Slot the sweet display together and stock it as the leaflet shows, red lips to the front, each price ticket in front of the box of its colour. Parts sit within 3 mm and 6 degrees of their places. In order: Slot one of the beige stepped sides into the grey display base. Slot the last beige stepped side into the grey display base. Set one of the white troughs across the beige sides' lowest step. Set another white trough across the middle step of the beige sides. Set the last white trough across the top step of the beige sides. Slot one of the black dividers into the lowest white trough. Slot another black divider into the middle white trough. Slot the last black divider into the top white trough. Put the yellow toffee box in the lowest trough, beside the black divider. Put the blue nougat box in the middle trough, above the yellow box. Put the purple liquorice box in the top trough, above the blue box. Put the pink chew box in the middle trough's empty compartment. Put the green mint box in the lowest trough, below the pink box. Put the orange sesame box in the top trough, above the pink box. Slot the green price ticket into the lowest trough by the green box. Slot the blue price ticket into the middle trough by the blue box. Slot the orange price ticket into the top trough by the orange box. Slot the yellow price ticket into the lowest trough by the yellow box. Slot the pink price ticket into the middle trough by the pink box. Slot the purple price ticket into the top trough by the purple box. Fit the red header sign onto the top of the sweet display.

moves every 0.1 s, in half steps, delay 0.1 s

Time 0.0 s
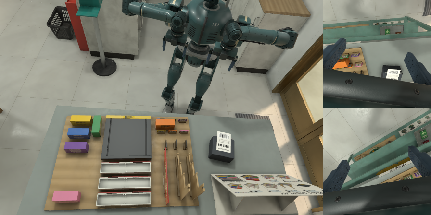C557 R536705474500600500595500468110e472662510 L594693439500600500595500469110e667650451

hold
B505498494
B517494480
B533489462
B544485449
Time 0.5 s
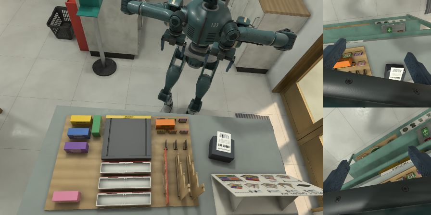C557 R532705473499600499594501465110e470662510 L589692436500600499594500465110e663650447

B546483446
B539485453
B526491468
B512497485
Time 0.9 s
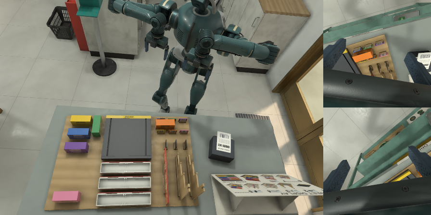C557 R508706467500600500588500452110e454662514 L559693422501600500588499452110e636650423

B512499486
B525497472
B541494455
B549492447
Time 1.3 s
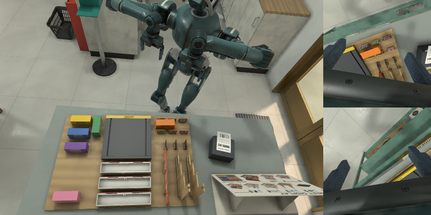C557 R502705466499600499584501446110e448662516 L549692418500600499584500446110e625650414

B547493449
B536495461
B519497479
B511499488
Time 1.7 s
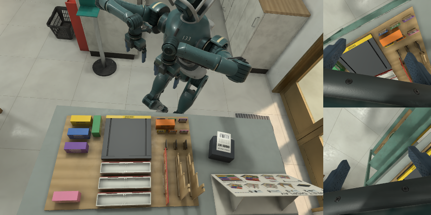C557 R481706462500600500576500435110e436662519 L522693407501600500577499436110e597650393

B518501479
B534502462
B547502449
B550502446
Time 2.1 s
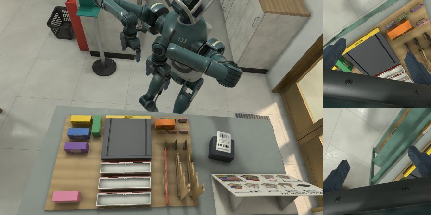C557 R473705461499600500571500430110e432662521 L510692403500600500571500430110e584650385

B543502453
B528501469
hold
hold
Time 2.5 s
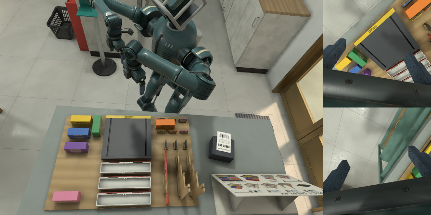C557 R457706459500600500562500422110e424662524 L486693397501600500562500422110e556650369

hold
hold
hold
hold
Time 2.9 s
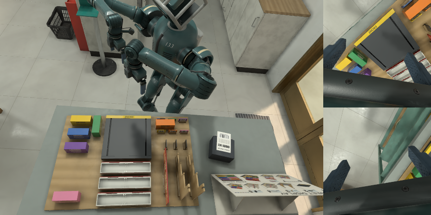C557 R458705459500600500562500422110e424662524 L488693398500600500563500422110e556650369

hold
R498496500498514498500 L515502480496494501460
R496494501495528497500 L528506456492488499460
R494492501495542497500 L543512433488480500460
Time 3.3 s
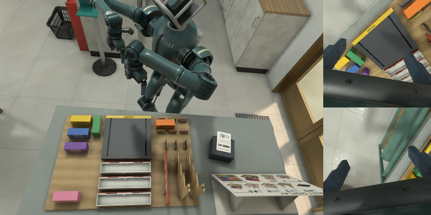C557 R458705459500600499557499418110e424662525 L490693395500600498565498424105e557651368

R494492501495550495500 L553518420484476500460e564520485
R492492501493558493500 L560522409482474503460e575526485
R490492501493560493500 L563524404482472503460e577532487
R492490501495560491500 L565524402482472503460e576536491
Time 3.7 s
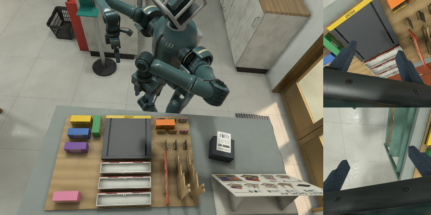C557 R456703460503600494523493403110e424661529 L501697378500599487577491437069e570655365

R492490501494562489500 L564524400480472503460e572540494
R490490501494562489500 L564526400480472505500e568544496
R490490501496560488500 L565526402480472505500e567546500
R492490501496560486500 L563530404481474507500e563546505
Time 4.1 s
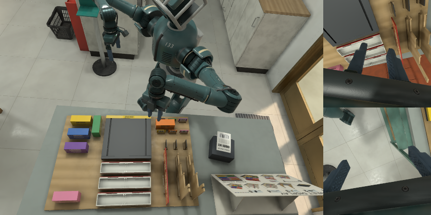C557 R455701460507599488478489403110e425661535 L515702357501597474588487455033e585664364

R492490501498560486500 L561534406481474507500
R490490501498560486500 L561538406481474509500
R490490499498560484500e507496523 L561542406481474509500
R492490501497560482500e508496525 L561542406481476509500
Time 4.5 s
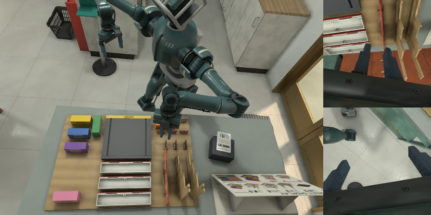C557 R453699460510598482437492422110e426660539 L528710337502593462596488475024e598674365

R492490501499560482500e506498525 L561542406481476511500
R490490503499560482500e505502521 L559542407481476511500
R490490501499560482500e507500521 L558540409481478511500
R490490501501558480500 L553534420483480510500
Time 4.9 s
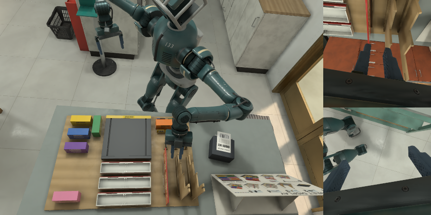C557 R451697460514596475410502457110e427660544 L541719318503587451599493493024e608684369

R492490501501558478500 L545532431485484510500
R490490501501558478500 L532526445489488508500
R490490501503558477500 L525522462493490505500
R490492501502558475500 L513512480495494505500
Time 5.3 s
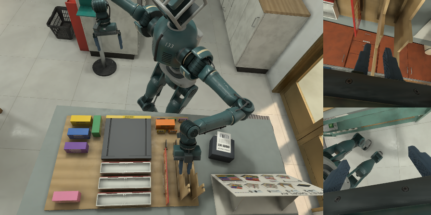C557 R449695461517594469401517498110e428661548 L549725305503583444600499504024e612689371

R492494501502558475500e507500521
R492498503504556475500e507500521
R492498501504556473500e507502519
R490498501504556471500
